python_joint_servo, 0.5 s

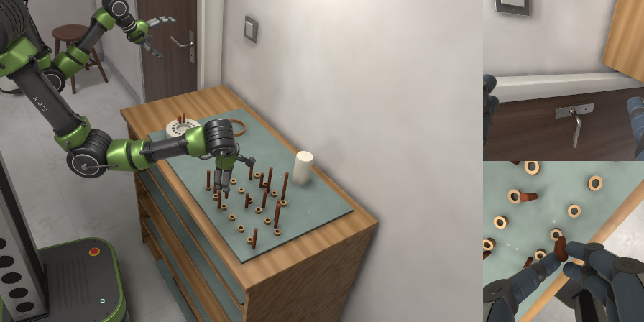R joints 23 19 91 39 -96 114, 578 -363 988, 0 -1 -100, -62 -79 0, 3, tips 0 -11 146, 12 11 147, -12 6 146. L joints 12 2 132 0 -106 0, 576 326 1161, 91 19 -38, -37 -8 -93, 126, tips 0 75 145, 12 -74 147, -12 -74 147. Torso joints 731. Base. Camera 229 -1209 1825, 33 70 -63, 92 -37 6
right.servo_j([0.409, 0.329, 1.593, 0.672, -1.678, 1.984])
right.gripper.move(0.003)
right.move_thumb(0.000, -0.011, 0.146)
right.move_index(0.012, 0.011, 0.147)
right.move_middle(-0.012, 0.006, 0.146)
left.servo_j([0.213, 0.037, 2.305, 0.005, -1.853, 0.004])
left.gripper.move(0.126)
left.move_thumb(0.000, 0.075, 0.145)
left.move_index(0.012, -0.074, 0.147)
left.move_middle(-0.012, -0.074, 0.147)
torso.move(0.731)
base.move(0.000, 0.000, 0.000)

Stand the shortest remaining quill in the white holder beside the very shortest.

right.servo_j([0.172, 0.274, 1.833, 0.599, -1.706, 2.251])
right.gripper.move(0.000)
right.move_thumb(0.000, -0.010, 0.144)
right.move_index(0.012, 0.008, 0.146)
